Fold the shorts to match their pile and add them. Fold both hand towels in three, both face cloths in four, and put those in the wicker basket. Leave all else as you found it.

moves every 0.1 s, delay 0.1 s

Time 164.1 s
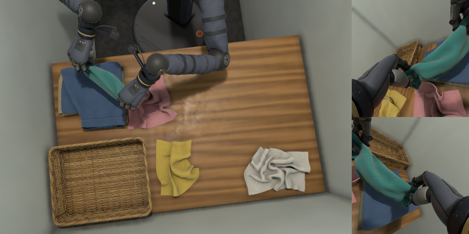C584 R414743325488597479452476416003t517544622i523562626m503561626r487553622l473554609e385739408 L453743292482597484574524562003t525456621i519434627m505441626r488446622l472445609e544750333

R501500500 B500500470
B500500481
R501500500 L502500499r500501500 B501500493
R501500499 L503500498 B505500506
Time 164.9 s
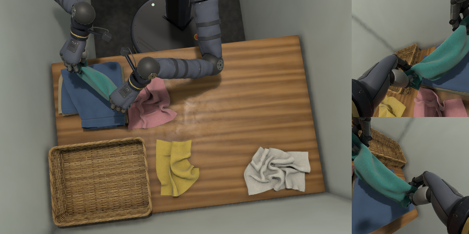C584 R410743320488597479452476416003t517544622i523562626m503561626r487553622l473554609e381739408 L449743287481597484574525562003t525456621i520435627m505441626r488447622l472445609e537750327

L501501498 B543503563
B546503569
R502499500 Lt497465478 B548503572
L502500500500499500500m500514493 B548503572
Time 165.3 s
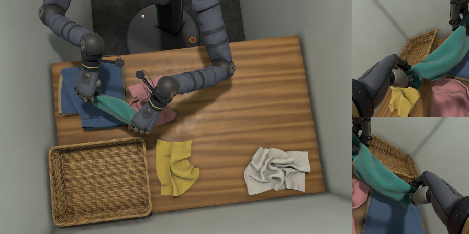C584 R426743290492597477469476408003t517544622i523562626m503561626r487553622l473554609e380740374 L471743266485597481561524576004t524456622i520435627m505441626r488447622l472445609e549750323

B546503570
L501499500 B541503564
B535502554
B528502542
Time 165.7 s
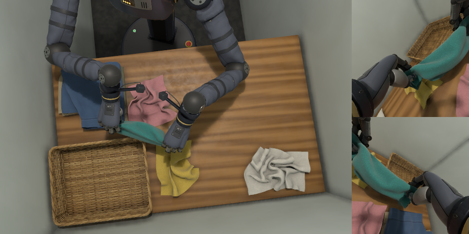C584 R449743264497597476489476404002t518544622i523562626m503560626r487553622l473554609e387739336 L498744249489597479544524587004t523456622i520435627m504440626r488447622l472445609e563750322

Rm502485493 L499498502l500501500 B520501529
R497499502 L498499501 B510501515
L497499501500500500500
hold
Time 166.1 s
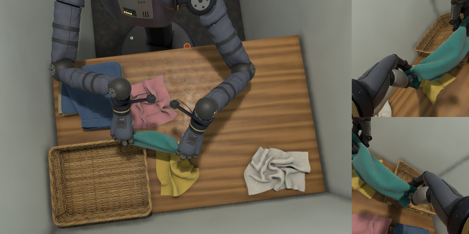C584 R458744256499597476495476403002t519544622i523562626m505560626r487553622l473554609e393739320 L507744244491597478538524590004t523456622i520435627m504440626r488446622l472446609e568750321

R499498502 L500498502
hold
hold
hold
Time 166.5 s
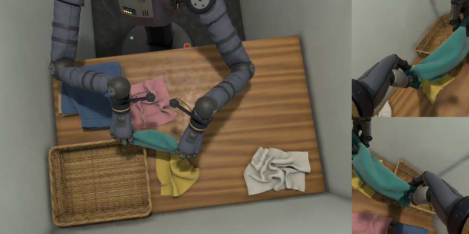C584 R458743257499597476495476403002t519544622i523562626m505560626r487553622l473554609e392739320 L507743245490597478538524589004t523456622i520435627m504440626r488446622l472446609e568750321

hold
hold
hold
R500500499 L500500499 B500500500
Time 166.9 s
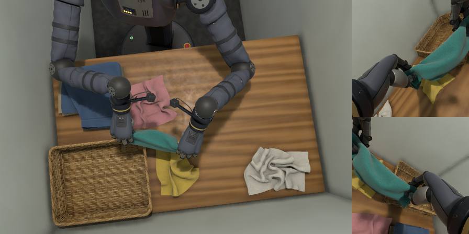C584 R458743257499597476496476403002t519544622i523562626m505560626r487553622l473554609e393739320 L508743245491597478538524590004t523456622i520435627m504440626r488446622l472446609e568750322

R497500494500499500500 L497500498
R494500487501498500500 L494499496501498500500
R490500479502498500500 L490499493502496499500
R487499473502497500500 L487500490502496499500
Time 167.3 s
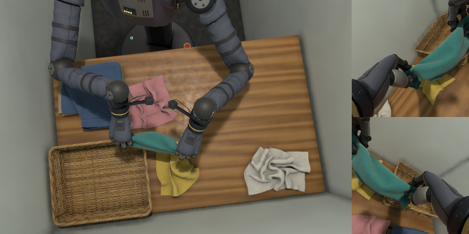C584 R456743253499597477497477403002t519544622i523562626m505560626r487553622l473554609e392739319 L506743244491597479536523590004t522456622i520435627m504440626r488446622l472446609e567750321

R485499470502496500500 L485500490502496499500
R483500471502496500500 L483499490502495499500
R482500473502496500500 L481499490502494499500
R480499474502496500500 L479500490502495499500
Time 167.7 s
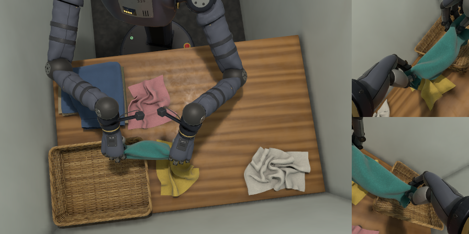C584 R450743240500598481503481402002t520544622i523562626m505560626r487553622l473554609e391736319 L500743240494598482530519593004t522457622i520435627m504440626r488446622l472446609e560748314

R478499476503496500500 L478500490502495499500i499532486
R476499478503496500500 L477499489502495500500
R473500481502496500500 L476499489502495500500
R471501484502497500500 L475500489503495499500
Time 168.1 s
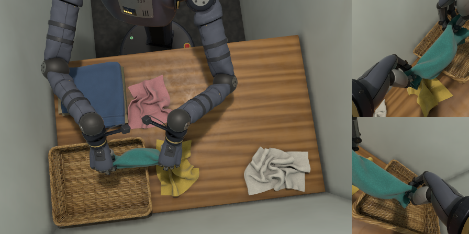C584 R440743230501599485509485401002t520544622i523562626m505560626r487553621l473554609e389732318 L490743235496599485523516596005t522457622i521435627m504440626r488446622l472446609e550746308

R470500486502498500500 L473501489502496499500
R470501487502498500500e489492502 L472501490501497499500r500502499
R469502489 L471502492501497500500
R468503490501499500500 L470503493502497500500
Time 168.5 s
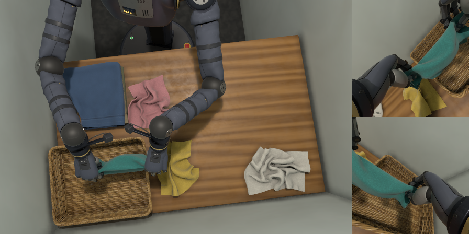C584 R427744224501599488512488401002t520544622i523562626m505559626r487553621l473554609e386729318 L478744230498599488519512597005t522457622i521435627m504440626r487446622l472446609e538743303

R468503491501499500500 L470504493502497500500
R468504493502499501500 L469504494501497500500
R468505495502499501500 L469504495501497499500
R468504496501499500500 L469505496501497499500i498532486
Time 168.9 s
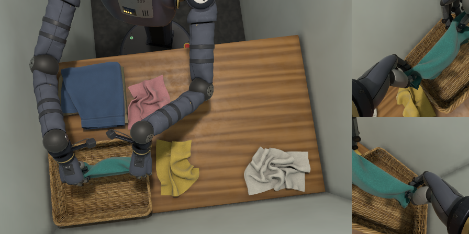C584 R414746221501600491514491401002t520544622i523562626m505559626r487552621l473554609e382727319 L464745228498600491515510598005t522457622i521435627m504440626r487447622l472446609e526740300

R468505498501499500500 L469505496501497500500
R469505499 L470505496501497500500
R475504500501499500500 L475504497t500463477
R482503501l500499500 L482503499501499500500
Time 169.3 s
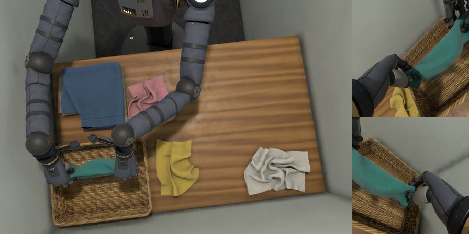C584 R401748220501600492515492402002t520544622i523562626m505559626r487552621l473554609e377727321 L451748226499600493511507599005t522458623i522435627m504440626r487446622l472446609e513736299

R491501501501500501500 L492502499
Lm501515493
hold
hold
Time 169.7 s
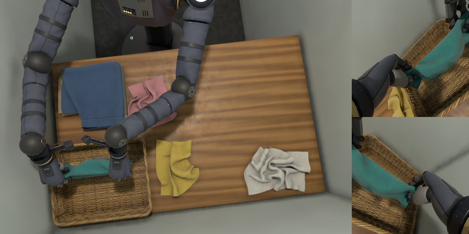C584 R397748220501600493516493401002t520544622i523562626m505559626r487552621l473553609e376726321 L448748226499600493511507599005t522458623i522435627m504440626r487446622l472446609e508735299

hold
hold
hold
hold
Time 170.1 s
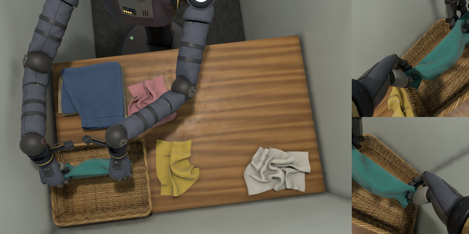C584 R397748220501600493516493401002t520544622i523562626m505559626r487552621l473553609e376726321 L448748226499600493511507599005t522458623i522435627m504440626r487446622l472446609e509735299

R500504502 L500504502
R499509503 L500509503
R499515504501500500500 L500515504
R500518505 L500519505501499500500
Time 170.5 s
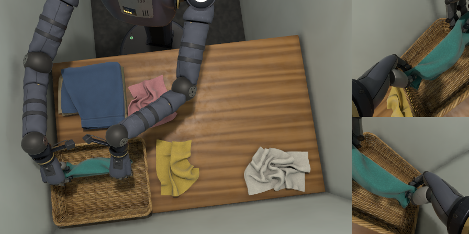C584 R397751221501600493516493401002t520544622i523562626m505559626r487552621l473553609e375728322 L448751226499600493511507599005t522458623i522435627m504440626r487446622l472446609e509736300

R500521505501500500500 L500521505
R499521503501500500500 L500521504501500500500e504509503
R499522502 L500521503
R499522502501500500500 L500521502501500500500
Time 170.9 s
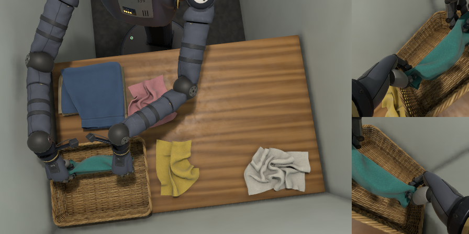C584 R397760223501600495516495401002t520544622i523562626m505559626r487552621l473553609e375732324 L448760228499600494510506599005t522458623i522436627m504440626r487446622l472446609e510741302

R499522502r500499500 L500522502
R500520502501500500500 L500521501501500500500
R500519501 L501520501
R500516499 L501516499
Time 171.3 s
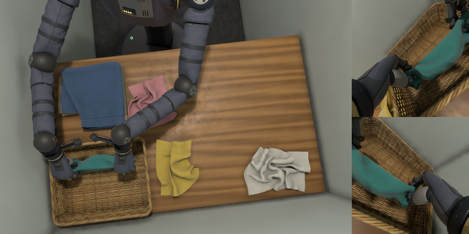C584 R397769223501600496516496401002t520543622i523562626m505559626r487552622l473553609e375737325 L447769229499600496511504599005t522458623i522436627m504440626r487446622l472446609e511745304

R500513497501499500500 L501513497
R501510495 L501509495
R501507493 L501507493
R501507492 L501507492
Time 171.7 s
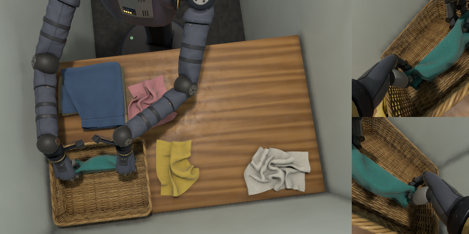C584 R397775222501600497517497401002t520543622i523562626m505559626r487552622l473553609e377738325 L448775227499600496511504599005t522458623i522436627m504440626r487446622l472446609e511747305

R501506492500499501500 L501506492
R501506492 L501506492
R500506493 L501506493
R500507494 L501507494
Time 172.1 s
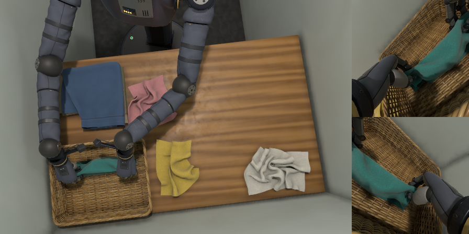C584 R397778218500600497518497402002t520543622i523562626m505559626r487552622l473553609e381736322 L448778224499600496511504599005t522458623i522436627m504440626r487446622l472446609e509746304

R500507495 L501507495
R501506495 L501507495
R500507495 L501507495
R500507495 L501507495
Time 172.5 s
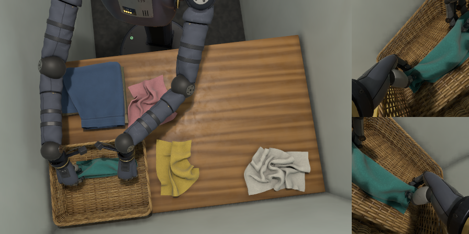C584 R398780216500600497518497402002t520543622i523562626m505559626r487552622l473553609e385735320 L448781221499600496511504599005t522458623i522436627m504440626r487446622l472446609e508746304

R500507496 L501507496
R500506497 L500505497
R500504499500500500500 L500504498
hold
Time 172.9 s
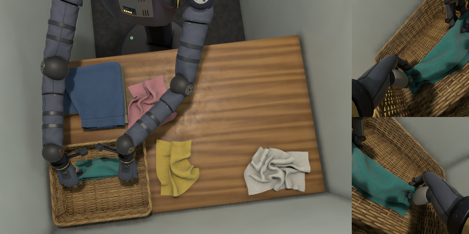C584 R398782214500600497518497402002t520544622i523562626m505559626r487552622l473553609e388733319 L448782220499600496511504599005t522458623i522436627m504440626r487446622l472446609e507745304

hold
L501503500
hold
hold
